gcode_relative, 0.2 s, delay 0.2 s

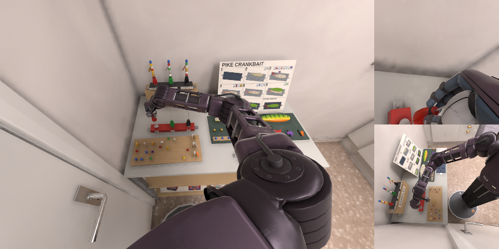R 581 -150 131, 0 0 -100, 96 27 0, 9, tips 12 28 104, 20 49 106, 5 51 105, -9 35 51, -18 34 47. Base. Head -34 54. Camera 112 -43 669, 49 -33 -81, -56 -83 0

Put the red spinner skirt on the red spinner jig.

G91 G1 X0.7 Y0.3 Z1.1 A0.0 B0.0 C0.0 S7.2
M100 (thumb) 0.8 -4.6 1.2
M100 (index) 0.9 0.8 0.2
M100 (middle) 0.1 1.2 0.9
